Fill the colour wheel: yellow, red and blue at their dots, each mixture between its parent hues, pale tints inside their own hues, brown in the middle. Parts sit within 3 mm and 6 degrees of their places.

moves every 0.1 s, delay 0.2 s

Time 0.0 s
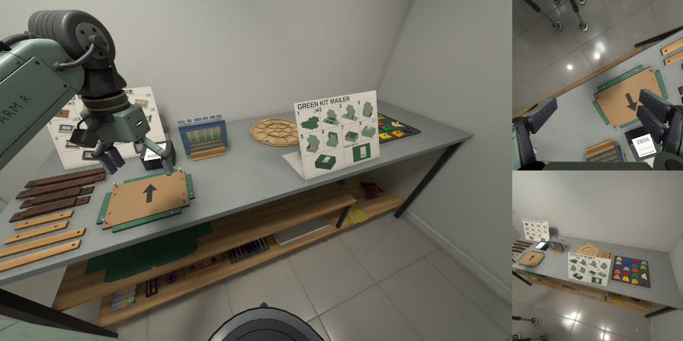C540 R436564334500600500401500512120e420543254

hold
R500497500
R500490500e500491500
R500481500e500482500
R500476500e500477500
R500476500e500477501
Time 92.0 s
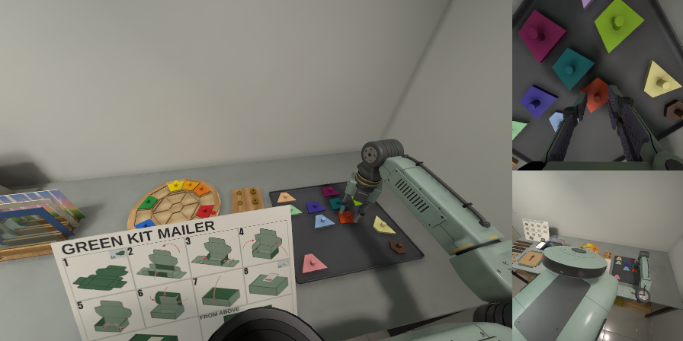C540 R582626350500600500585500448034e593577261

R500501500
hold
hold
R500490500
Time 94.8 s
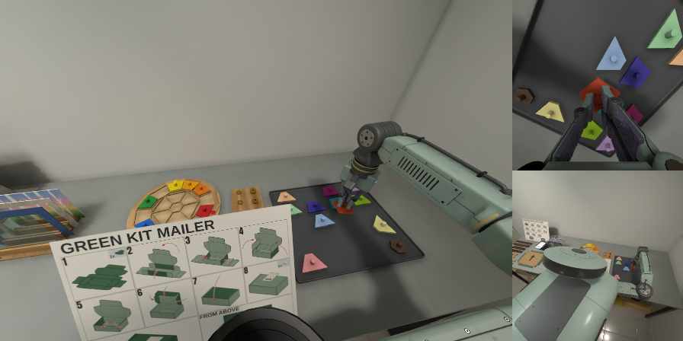C540 R574613351500600500434500575010e590557263

R447498508500517501500e491490524
R446499509500517501500e489489526
R446499509500517501500e487489529
R445499508500517501500e488499532
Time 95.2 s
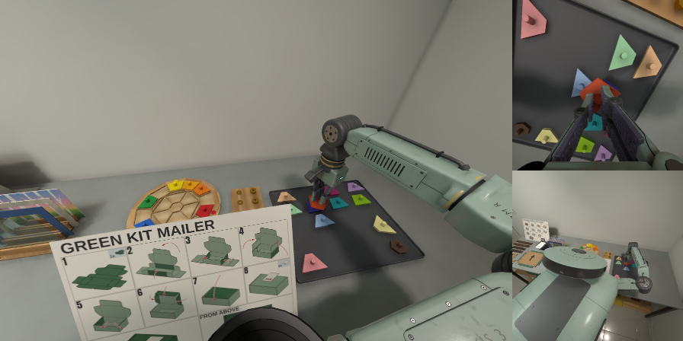C540 R552611355501600500454501589010e587551272

R447499508501517500500e489507533
R446500508501518500500e485502534
R446500508500517501500e480494534
R445500508500517501500e476492535
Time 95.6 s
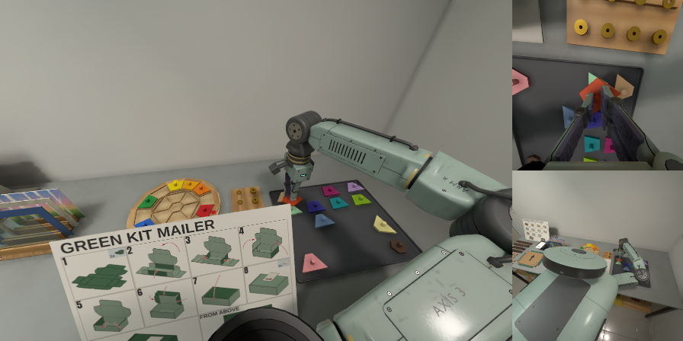C540 R529611358501600500477500597010e582549285

R447501509500517500500e473491534
R446502509500518500500e470491534
R446502508501517501500e469492532
R446502508501517501500e466493531
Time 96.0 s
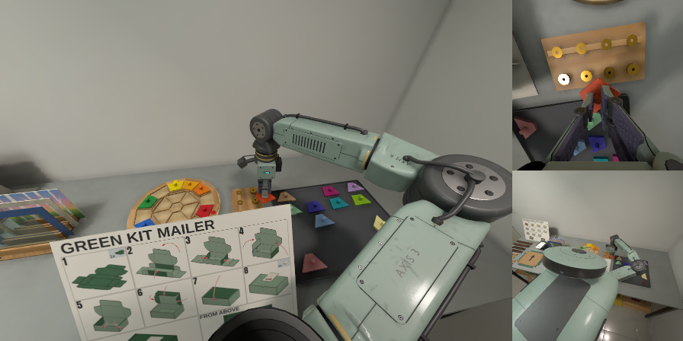C540 R506611362501600499502501600010e571546300

R447502508501516501500e464495530
R447502508500512500500e463498529
R446503508500507500500e456487525
R448505508500503500500e449470515
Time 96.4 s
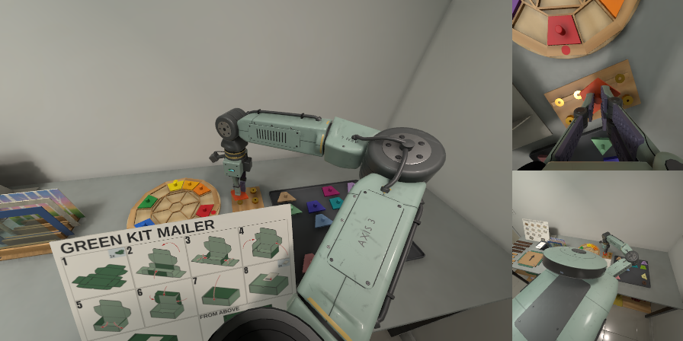C540 R486612365500600500524500597010e557543314

R450506508501502501500e445463508
R461508506e455474504
R475510505501501501500e470487503
R488508503e485495502
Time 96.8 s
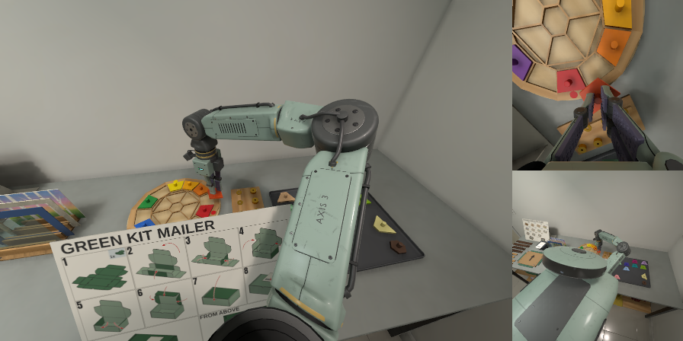C540 R461614369501600499534501594010e535534322

R496503501
hold
hold
R500510500e496500501
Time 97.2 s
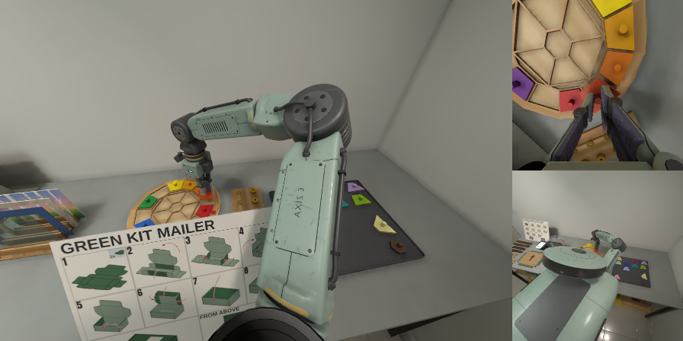C540 R454617370500600500535500594010e527531323

R500519500500501500500e493500502
R500520499e493500502
R500513500e496501502
R500507500e498501501
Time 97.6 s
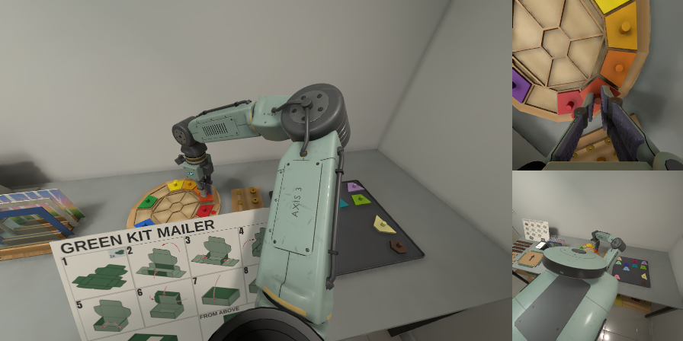C540 R454621370500600500535500594010e526531323

hold
hold
R500501500500500500510
hold
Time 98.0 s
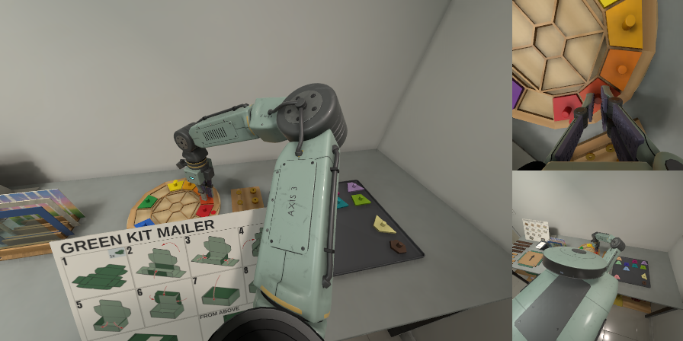C540 R454624370500600500535500594010e525531324

hold
hold
hold
hold
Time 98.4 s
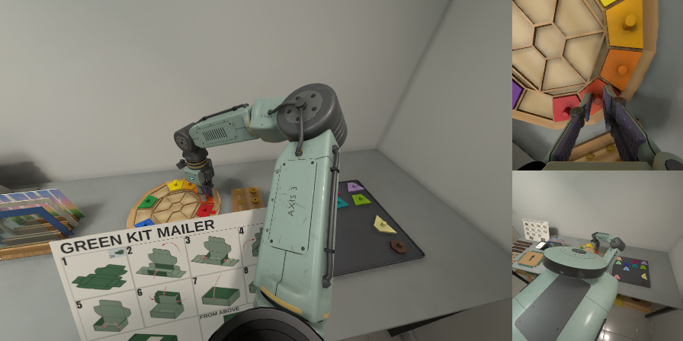C540 R454624370500600500535500594020e525531324

R501493500500500500513
R503479500e508498497
R515473501500499500500e522503495
R534477503e538513494
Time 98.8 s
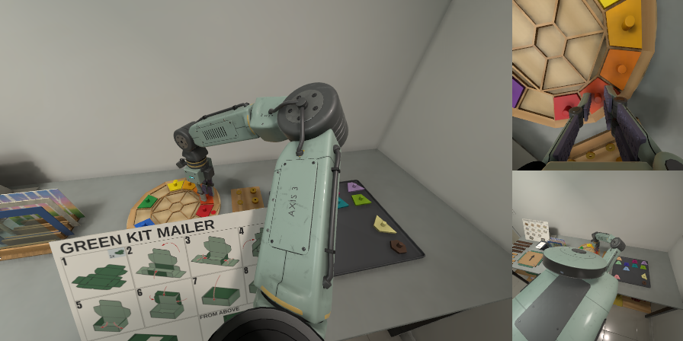C540 R454622370500600500535500594023e525530323

R549486504e549523492
R555492505499502500500e552530491
R557497505499504500500e551535489
R557498506500504500500e545530485
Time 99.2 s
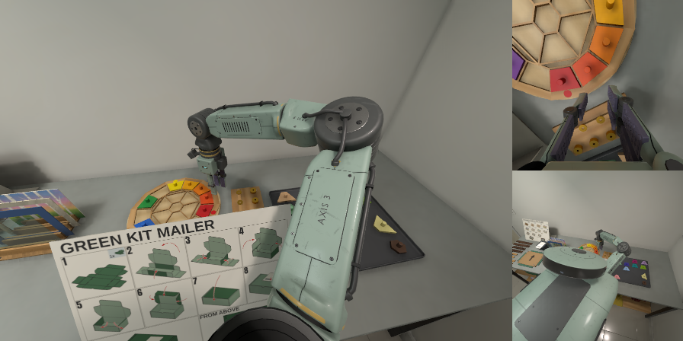C540 R469614371500600500535500594034e539534320

R559499506500504499500
R557499506500504499500
R557500505500505499500
R556500505500505500500e524501476
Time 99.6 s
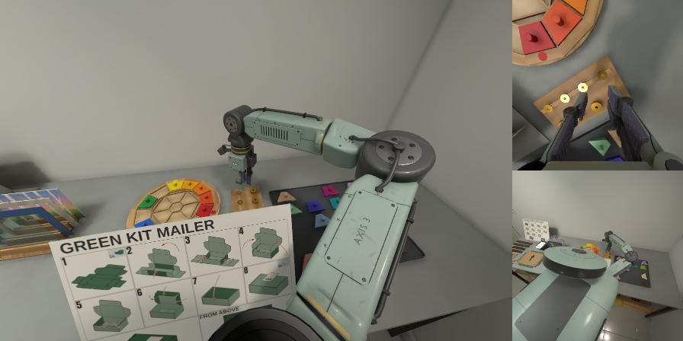C540 R493613373500600500540500592034e558546314

R556500505499504500500e521501477
R558500506499504499500e519502478
R555501505500504499500e517504480
R555502505500504499500e516505481
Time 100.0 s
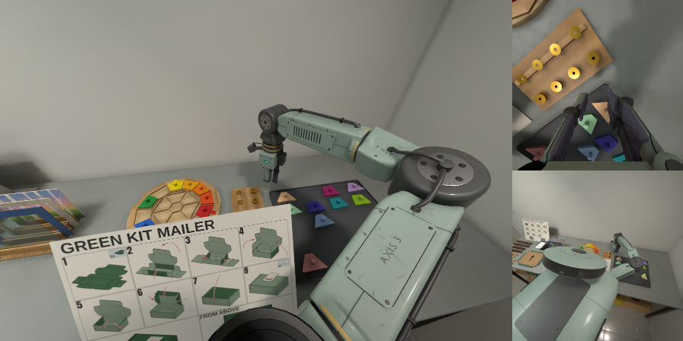C540 R517613376499600500546500589034e569547304

R556502505500505500500e514506483
R555503506500505500500e512507485
R556503506500504499500e510506487
R557503505500504499500e508506490
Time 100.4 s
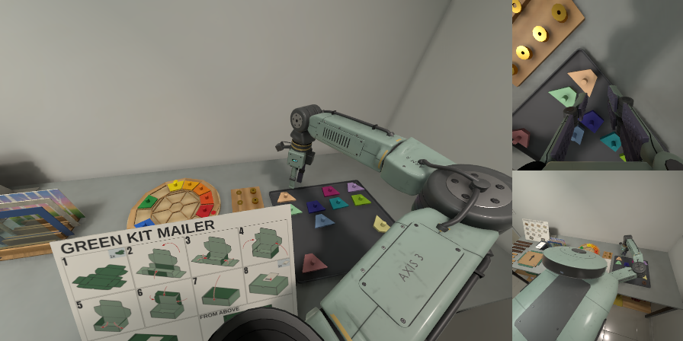C540 R540613378499600500552501585034e576550296

R555504505500504500500e507508492
R556506505500504500500e506510495
R546509505501504499500e504508498
R534514503501503499500
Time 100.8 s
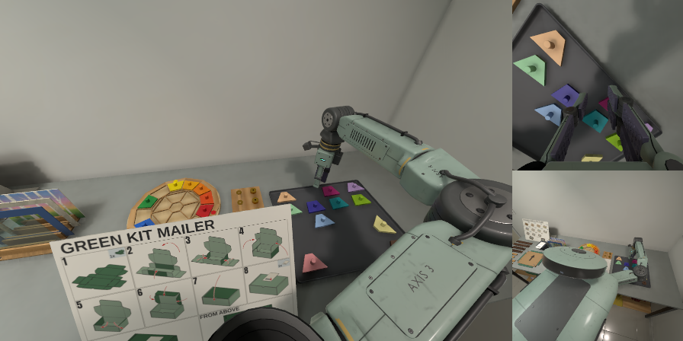C540 R564615380499600500557501582034e580553291

R518512502
R508506501500501499500
hold
hold
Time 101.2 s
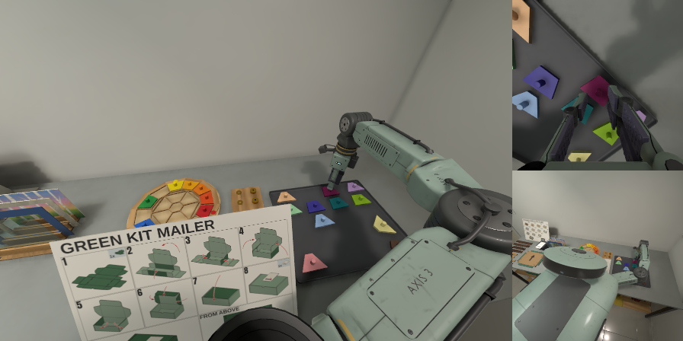C540 R577620381499600500560500580034e581557291

hold
R500508501
R501515502
R500515502
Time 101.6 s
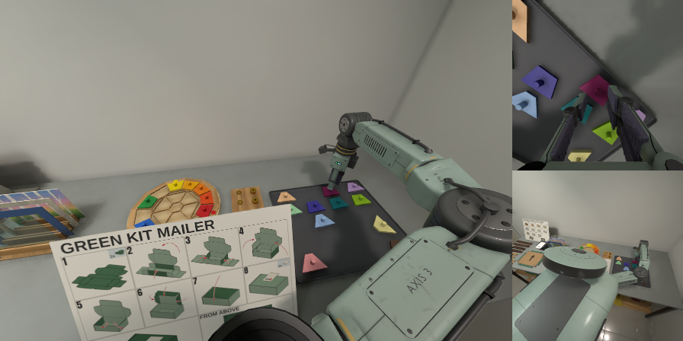C540 R577619381500600500560500580034e581557291

R500511501500500500466
R500507500
R500505500
hold
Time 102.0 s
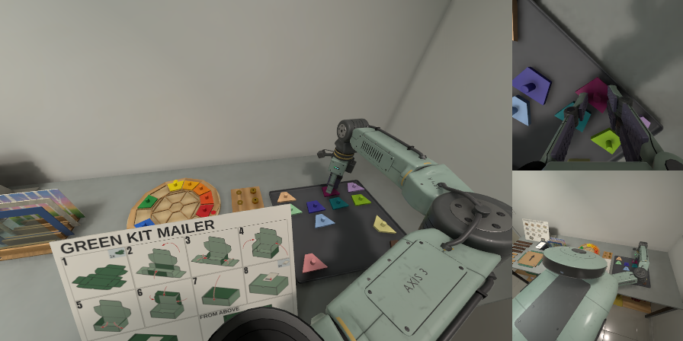C540 R577625382500600500560500580030e582560292

hold
R500500500
hold
R500498500
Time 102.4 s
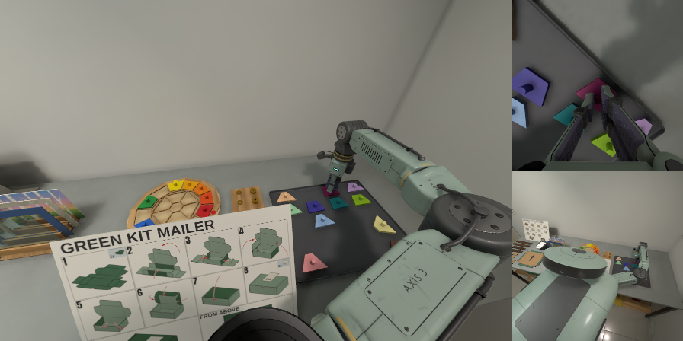C540 R577626382500600500560500580011e582561292

R499486500500499500500e498490499
R496472499500498500500e497484498
R484465495500496500500e497481495
R469469490500494500500e498481493
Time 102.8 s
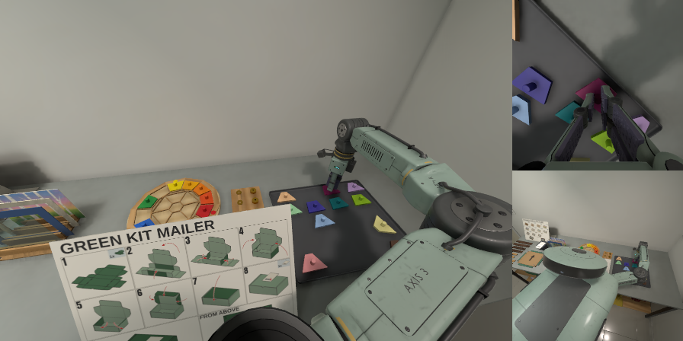C540 R577623382500600500559500580011e581559291

R457481486500493500500e499484493
R449491484499493501500e499489495
R445497483499493501500e498492498
R446499483499494501500e497493500
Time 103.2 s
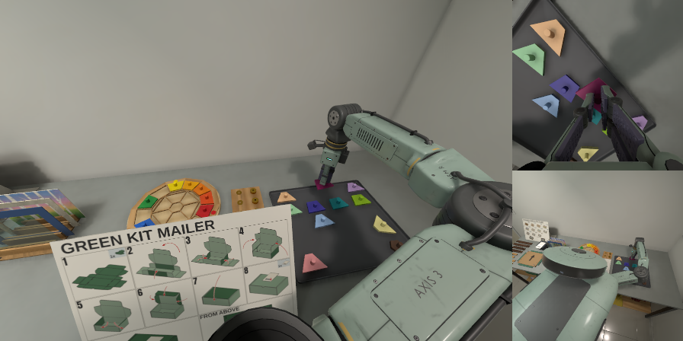C540 R562612377501600501552499585010e581551289

R445499483500493501500e496493503
R446499483500493500500e494493506
R446499483500493500500e492494510
R444500483499493501500e491496513
